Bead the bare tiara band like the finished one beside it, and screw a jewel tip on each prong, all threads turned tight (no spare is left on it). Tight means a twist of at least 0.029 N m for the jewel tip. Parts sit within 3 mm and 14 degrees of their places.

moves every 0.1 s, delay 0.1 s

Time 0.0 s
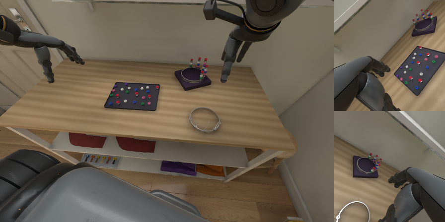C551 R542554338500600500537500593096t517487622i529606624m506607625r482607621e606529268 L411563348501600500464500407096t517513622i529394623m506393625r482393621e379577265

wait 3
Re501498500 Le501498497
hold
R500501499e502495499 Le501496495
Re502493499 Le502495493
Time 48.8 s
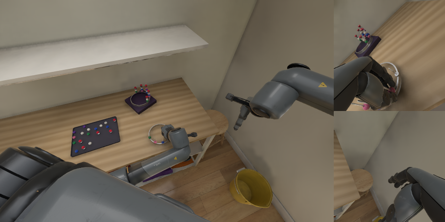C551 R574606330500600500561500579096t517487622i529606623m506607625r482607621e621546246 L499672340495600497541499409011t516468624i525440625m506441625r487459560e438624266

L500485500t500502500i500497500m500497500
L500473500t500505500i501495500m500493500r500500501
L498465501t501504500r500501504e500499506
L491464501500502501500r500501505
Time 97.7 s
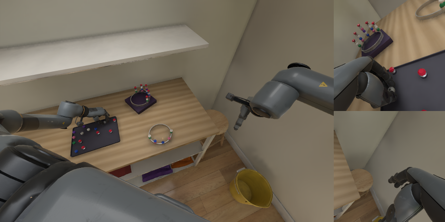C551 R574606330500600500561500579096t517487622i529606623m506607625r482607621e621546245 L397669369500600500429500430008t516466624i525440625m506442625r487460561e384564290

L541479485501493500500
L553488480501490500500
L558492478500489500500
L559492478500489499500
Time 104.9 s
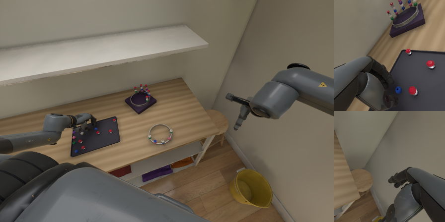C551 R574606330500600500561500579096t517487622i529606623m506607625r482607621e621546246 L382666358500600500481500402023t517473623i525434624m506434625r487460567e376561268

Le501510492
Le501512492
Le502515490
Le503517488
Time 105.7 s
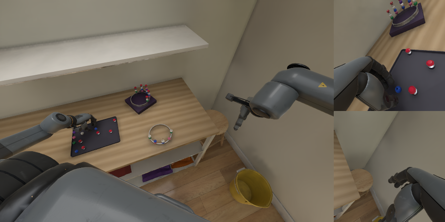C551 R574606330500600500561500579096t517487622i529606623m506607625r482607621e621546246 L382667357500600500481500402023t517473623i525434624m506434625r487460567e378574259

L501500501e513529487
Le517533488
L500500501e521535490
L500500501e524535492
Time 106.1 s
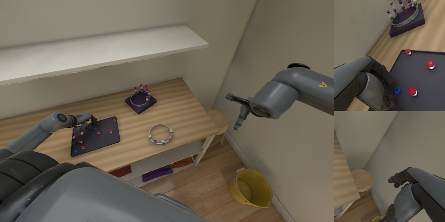C551 R574606330500600500561500579096t517487622i529606623m506607625r482607621e621546246 L382667358500600500481500402023t517473623i525434624m506434625r487460567e384587253

L501499501e527535496
L501499501e530534499
Le531531503
Le523521504
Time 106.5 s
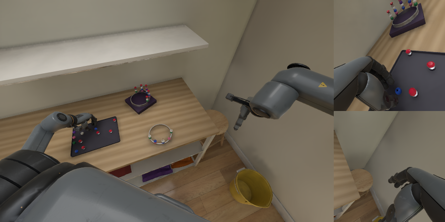C551 R574606330500600500561500579096t517487622i529606623m506607625r482607621e621546246 L382667357500600500481500402023t517473623i525434624m506434625r487460567e396603251

L500500501
hold
hold
hold
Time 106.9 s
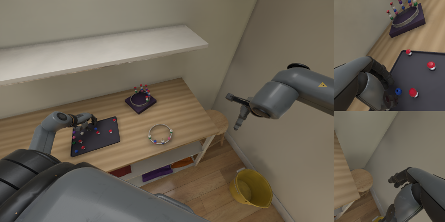C551 R574606330500600500561500579096t517487622i529606623m506607625r482607621e621546246 L382667357500600500481500402023t517473623i525434624m506434625r487460567e402608252

L502503501
L503506501
L504511501
L503515501
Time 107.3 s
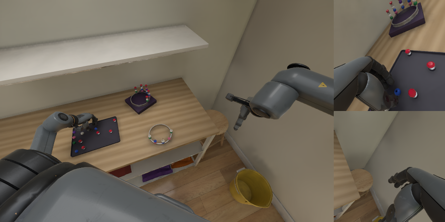C551 R574606330500600500561500579096t517487622i529606623m506607625r482607621e621546246 L382668358500600500481500402023t517473623i525434624m506434625r487460567e402609253

L502514501
L501509501
L500504500
hold
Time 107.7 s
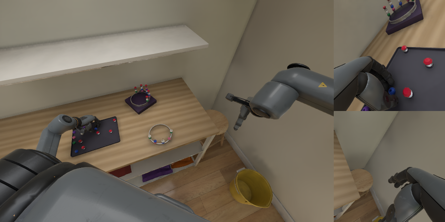C551 R574606330500600500561500579096t517487622i529606623m506607625r482607621e621546246 L383674358500600500481500402023t517473623i525434624m506434625r487460567e404610254

hold
Lt500495500i500503501m500506500
L500501500
Li500504500m500506500
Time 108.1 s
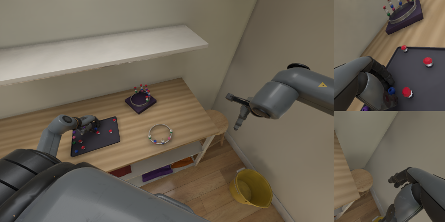C551 R574606330500600500561500579096t517487622i529606623m506607625r482607621e621546246 L383674358500600500481500402019t517471624i525435625m506437625r487460567e404610254

Lt500496500i499507500m500506500
Lt500496500m500506500
Lt500496500i499506500m500506500
Lt500498499i500503499m500502499
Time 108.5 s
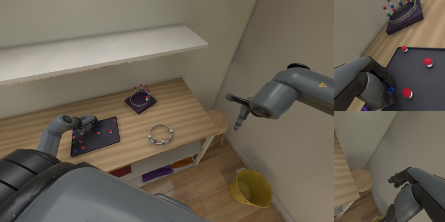C551 R574606330500600500561500579096t517487622i529606623m506607625r482607621e621546246 L383674359500600500481500402010t516468624i525440626m506443626r487460567e404610254

Lt501494498i500504498m500502498r500500498
Lr500500497e493495499
Lt501492498i500504499m500503499e480484498
L499501499t501494499r500500497e471475498
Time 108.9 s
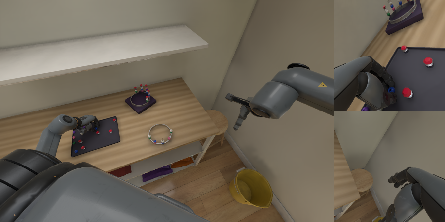C551 R574606330500600500561500579096t517487622i529606623m506607625r482607621e621546246 L383674359500600500481500402009t517467623i525441625m506444625r487460565e402609254

L499501498e470470501
L499502498r500500497e473469504
Le476470507
L499502498e479470509
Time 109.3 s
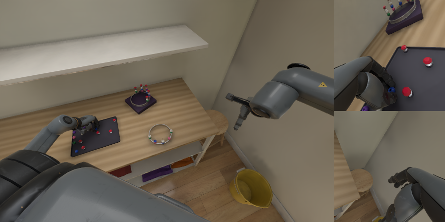C551 R574606330500600500561500579096t517487622i529606623m506607625r482607621e621546246 L383673359500600500481500402009t517467624i525441625m506444625r487460562e390597254

Lr500499499e482471511
Le485472513
L500502498e488475513
Le491478512
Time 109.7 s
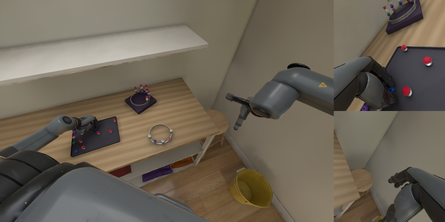C551 R574606330500600500561500579096t517487622i529606623m506607625r482607621e621546246 L383673359500600500481500402009t517467624i525441625m506444625r487459560e382584259

L499502499e494482511
Le495483512
L500502500500501500500e496484512
Le498488510
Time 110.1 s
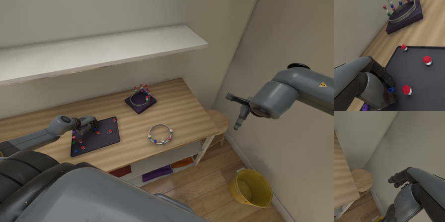C551 R574606330500600500561500579096t517487622i529606623m506607625r482607621e621546246 L383673359500600500481500402009t517467624i525441625m506444625r487459560e378575264

Le499491508
Le499492506
Le499492506
L500501500e499493505
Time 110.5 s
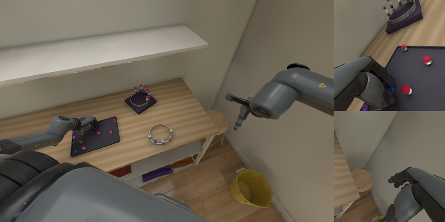C551 R574607330500600500561500579096t517487622i529606623m506607625r482607621e621546246 L383674359500600500481500402009t517467624i525441625m506444625r487459560e377570268

Le499493505
hold
L501496500
L502489500
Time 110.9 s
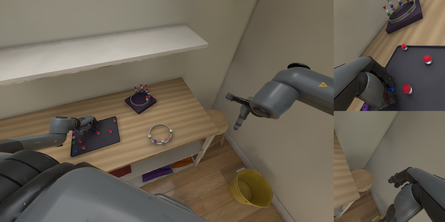C551 R574606330500600500561500579096t517487622i529606623m506607625r482607621e621546246 L383673358500600500481499402009t517467624i525441625m506444625r487459560e377567270

L509480500501499500500t500493498r500499499
L518473499501497500500
L535477495500494500500
L552487493500492500500e499492498
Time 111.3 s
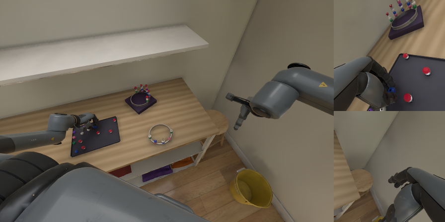C551 R574606330500600500561500579096t517487622i529606623m506607625r482607621e621546246 L389664358499600500484500401008t516467624i525441625m506444625r487458559e376559268

L561493492500491500500
L563495491500491500500
L563496491500491500500
L562495492500491499500e505527506
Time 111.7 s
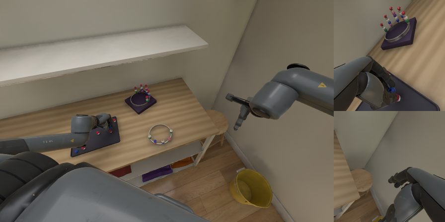C551 R574607330500600500561500579096t517487622i529606623m506607625r482607621e621546246 L415662353500600500498500400008t516467624i525441625m506444625r487458559e376559268

L562495492501491499500e509535509
L563495491500491500500e514543510
L563494491500491500500e520549511
L562494491500491500500e527552513
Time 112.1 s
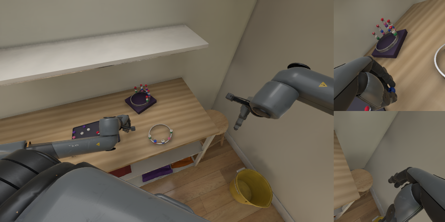C551 R574606330500600500561499579096t517487622i529606623m506607625r482607621e621546246 L443660349500600500512500401008t516467624i525441625m506444625r487458559e380575271

L562495491500491500500e535553516
L562495491500491500500e543551518
L562495491500491500500e549547518
L562496490500491500500e555541518
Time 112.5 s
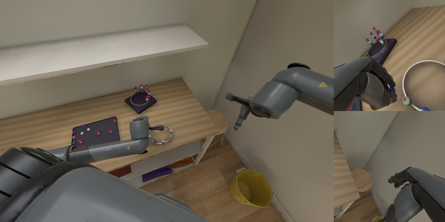C551 R574606330500600500561499579096t517487622i529606623m506607625r482607621e621546246 L471658345501600500526500404008t516467624i525441625m506444625r487458559e395598278

L557496491500491500500e554533517
L549496492500492500500e550524514
L536497494500495500500
L523498496500497500500
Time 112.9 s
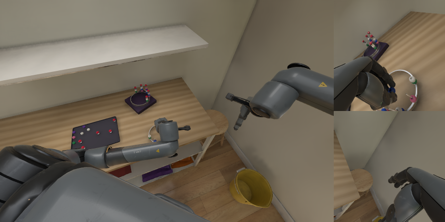C551 R574606330500600500561500579096t517487622i529606623m506607625r482607621e621546246 L494656341500600500538500408008t516467624i525441625m506444625r487458559e417613285

L512499498500498500500
hold
hold
hold
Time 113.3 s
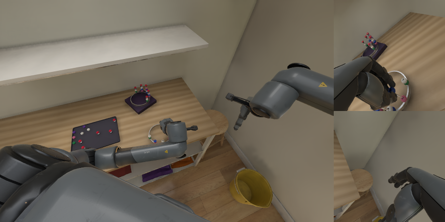C551 R574606330500600500561500579096t517487622i529606623m506607625r482607621e621546246 L499656341500600500541500409008t516467624i525441625m506444625r487458559e425615286

hold
L500501499
L501503498
L501503498
L501503499
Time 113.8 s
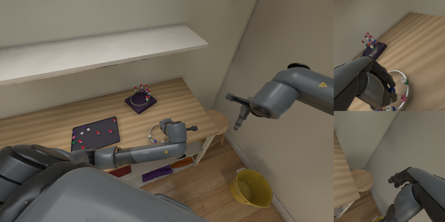C551 R574606330500600500561500579096t517487622i529606623m506607625r482607621e621546246 L499657340500600500541500409008t516467624i525441625m506444625r487458559e425615286

L501504499
L500506499
L500507500
L500509500
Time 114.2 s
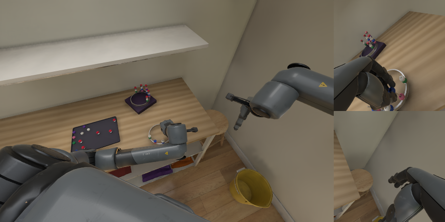C551 R574606330500600500561500579096t517487622i529606623m506607625r482607621e621546246 L500659340500600500541500409008t516467624i525441625m506444625r487458559e425616286

L500513500
L500516500
L500513500
L500510500
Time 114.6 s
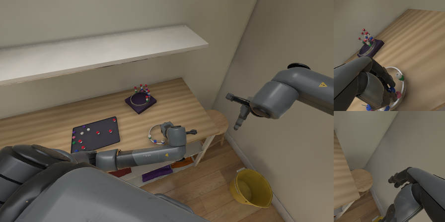C551 R574606330500600500561500579096t517487622i529606623m506607625r482607621e621546246 L500664340500600500541500409008t516467624i525441625m506444625r487458559e425616285

hold
hold
hold
Lt501497499i500502499m500502499
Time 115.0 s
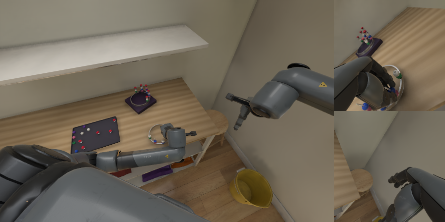C551 R574606330500600500561500579096t517487622i529606623m506607625r482607621e621546246 L500667340500600500541500409008t516467624i525441625m506444625r487458559e426616284

Lt500501500i500501500m500501500
Li500499500m500499500
L500499500t500501500i500498500m500498500
L500493500t500502500i500497500m500497500e498498504
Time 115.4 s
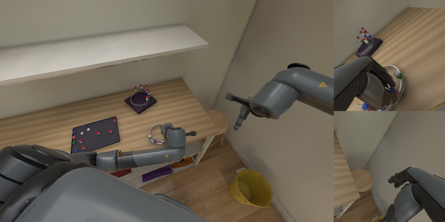C551 R574606330500600500561500579096t517487622i529606623m506607625r482607621e621546246 L500667340500600500541500409010t516469624i525440625m506443626r487458559e426616284

L499484500t500503500i500497500m500497500e498497505
L498472500t500505500i501494500m500490500r500501503e497497504
L493465501t500503500m500492500r500501505e494496504
L476473503500501500500i500497500m500495500r500501505e478492498
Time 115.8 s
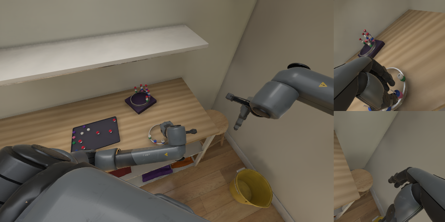C551 R574606330500600500561500579096t517487622i529606623m506607625r482607621e621546246 L499660340500600500541500409018t516471624i525437625m506439625r487458560e425615286

L457487505500502500500t501500500m500499500r500501504e460485490
L443499507500503500500m500500499e449477483
L436506508500504500500r500500502e445470479
L434509508500504500500e447464477
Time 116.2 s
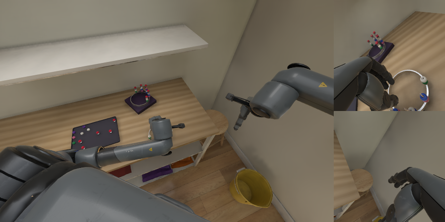C551 R574606330500600500561500579096t517487622i529606623m506607625r482607621e621546246 L482653342500600500538500407023t517473624i525433625m506434625r487460565e409609282

L435509508500504501500r500500501e452459477
L436509507500503501500e459455478
L435509507500503500500
L434509508500504500500
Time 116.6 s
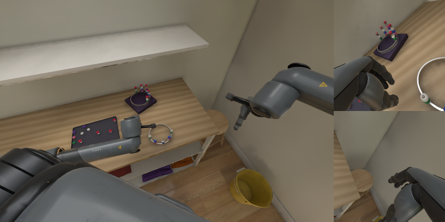C551 R574606330500600500561500579096t517487622i529606623m506607625r482607621e621546246 L454656345500600500532500405023t517473624i525434625m506433624r487460567e388591272

L434509508500504500500
L435509507500503500500
L435509507500503500500e489466489
L435509507500504501500e492471491
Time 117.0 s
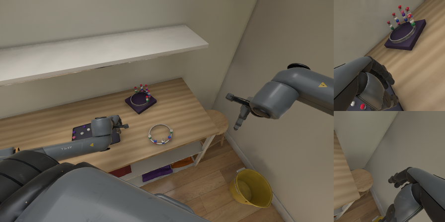C551 R574606330500600500561500579096t517487622i529606623m506607625r482607621e621546246 L425660349500600500526500404023t517473624i525434625m506433624r487460567e378572264

L435509508500504501500e496482494
L435510508500503500500e498489495
L436509507500503500500e499493500
L441508506500503500500e499495502
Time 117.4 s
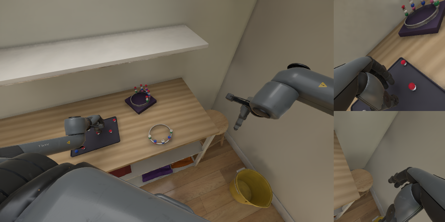C551 R574607330500600500561500579096t517487622i529606623m506607625r482607621e621546246 L396664353500600499521499402023t517473624i525434625m506433624r487460567e375562261

L450507505500503500500e500499506
L464505504
L478502503501501501500
L491501501500501501500
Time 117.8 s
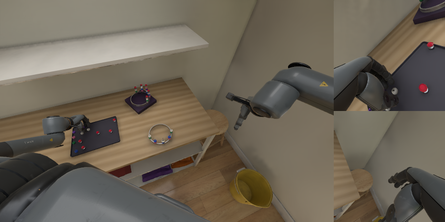C551 R574606330500600500561499579096t517487622i529606623m506607625r482607621e621546246 L374666355501600500517499401023t517473624i525434625m506433624r487460567e375560263

L498500500
L500500500500500500500
hold
hold
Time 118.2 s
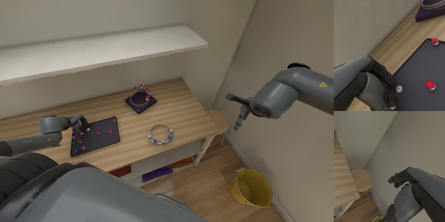C551 R574606330500600500561500579096t517487622i529606623m506607625r482607621e621546246 L371667355500600500516500401023t517473624i525434625m506433624r487460567e375561264

Le500505495
Le501510489
L501500500e501513489
L501499501e502516488
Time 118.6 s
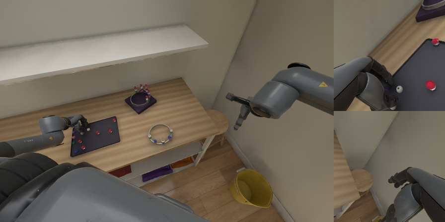C551 R574606330500600500561500579096t517487622i529606623m506607625r482607621e621546246 L371667355500600500516500401023t517473624i525434625m506433624r487460567e375563261

L500499501e504520484
L500500501501500501500e506524483
L500500501e509529482
Le512532482
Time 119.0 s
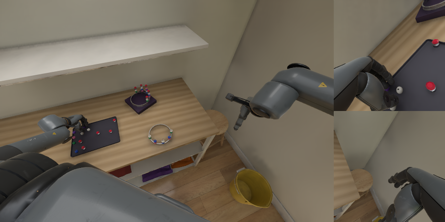C551 R574606330500600500561500579096t517487622i529606623m506607625r482607621e621546246 L371667355500600500516500401023t517473624i525434625m506433624r487460567e377572255

L501499501e515534484
Le520539486
L500500501e525541488
L500500501e529542493
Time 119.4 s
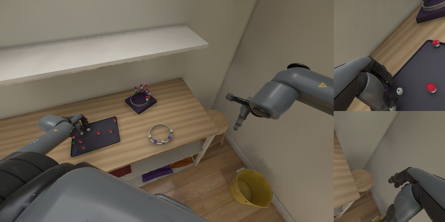C551 R574606330500600500561500579096t517487622i529606623m506607625r482607621e621546246 L371667356500600500516500401023t517473624i525434625m506433624r487460567e384587248

L500499501e533541497
L500499501e537539502
Le539536508
L500500501e541533513
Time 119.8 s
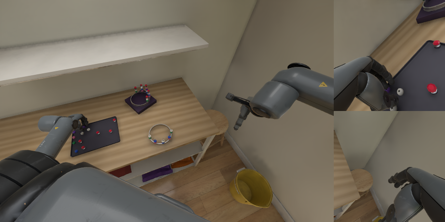C551 R574606330500600500561500579096t517487622i529606623m506607625r482607621e621546246 L371667356501600500516500401023t517473624i525434625m506433624r487460567e398605246

Le537526515
L501500500
hold
hold
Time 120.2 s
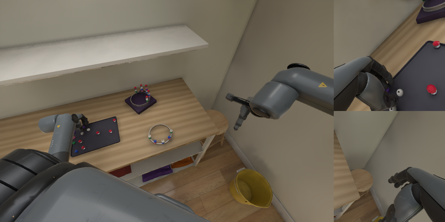C551 R574607330500600500561500579096t517487622i529606623m506607625r482607621e621546245 L371667355501600500516500401023t517473624i525434625m506433624r487460567e412615251

hold
L500500501
L502503501
L503507501
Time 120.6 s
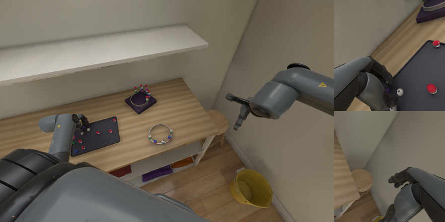C551 R574606330500600500561500579096t517487622i529606623m506607625r482607621e621546246 L371667355500600500516500401023t517473624i525434625m506433624r487460567e412615251

L504513501
L504516501
L502514501
L501510500
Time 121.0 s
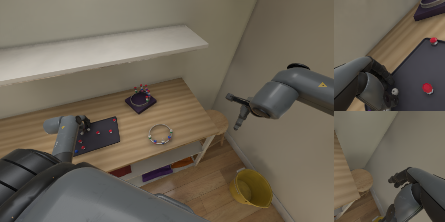C551 R574606330500600500561500579096t517487622i529606623m506607625r482607621e621546246 L372672356500600500516500401023t517473624i525434625m506433624r487460567e413616252

L500505500
hold
L500501499
Li500500499
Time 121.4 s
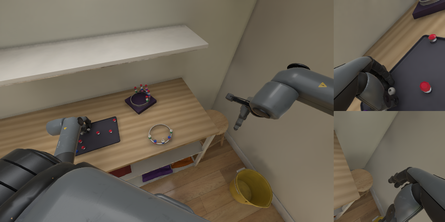C551 R574606330500600500561500579096t517487622i529606623m506607625r482607621e621546246 L373675356500600500516500401023t517473624i525434625m506433624r487460567e414616253

Lt500496500i500504499m500503500
Lt500494500i499506500m500505500
Li500504500
Lt500494500i500504500m500505500
Lt500494500i500505500m500505500
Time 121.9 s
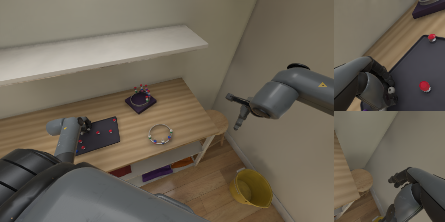C551 R574606330500600500561500579096t517487622i529606623m506607625r482607621e621546246 L373675356500600500516500401015t517469624i525438625m506438624r487460567e414616253

Lt500494499m500505500
Lt500498499m500505500
Lt500494498i500501499m500501499r500500499
L500500500t501492498i500502499m500501499r500500497
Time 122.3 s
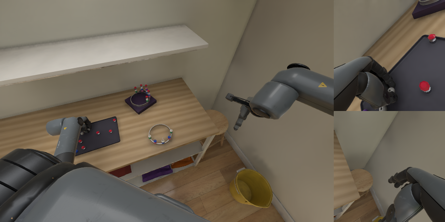C551 R574606330500600500561500579096t517487622i529606623m506607625r482607621e621546246 L373675356500600500516500401010t517467624i525441625m506442625r487460567e414616253

L500494500
L502485500m500502499r500500497
L512477498i500503499r500500497
L526473494e512505487
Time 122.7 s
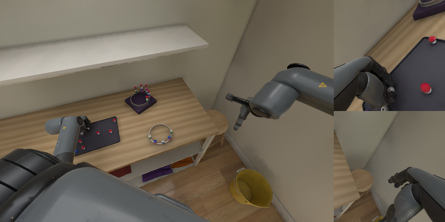C551 R574606330500600500561500579096t517487622i529606623m506607625r482607621e621546246 L373672356500600500516500401009t517466624i525441625m506440625r487460564e414616251

L544480491
L558489488r500499498e522506475
L564493487e509497470
L565494486e501493471
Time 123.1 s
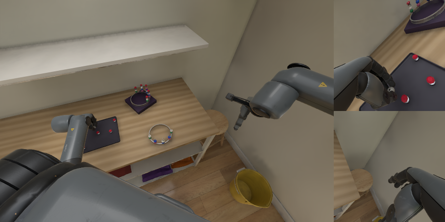C551 R574606330500600500561500579096t517487622i529606623m506607625r482607621e621546246 L391663352500600500516500401009t517466624i525441625m506441625r487459561e421619243

L565495486501500499500e496491476
L564495486e501494482
L564495486e503497488
L565495487e499497494
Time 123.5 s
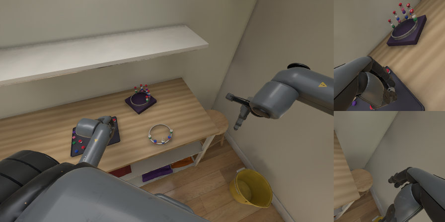C551 R574606330500600500561500579096t517487622i529606623m506607625r482607621e621546246 L420661346499600500516501401009t517466624i525441625m506441625r487459560e422616232

L565495487e500500499
L564495486e504503503
L564494486e508505507
L563494487500500499500e509507512
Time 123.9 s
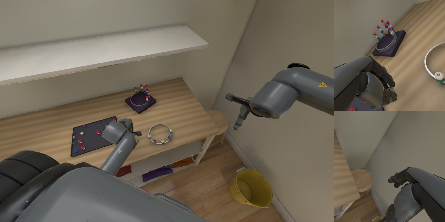C551 R574606330500600500561500579096t517487622i529606623m506607625r482607621e621546246 L448659340499600500516500401009t517466624i525441625m506441625r487459560e423616231

L558495488e511508513
L551496489e507508517
L536497492e504506515
L520499496
